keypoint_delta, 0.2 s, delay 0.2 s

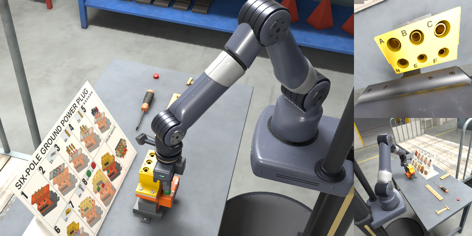R 14 961 769, 1 100 0, 27 0 96, 0. Base. Camera 1893, 3 68 74, 100 -4 0

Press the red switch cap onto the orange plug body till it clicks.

R500429510488499461510500538 B500500500
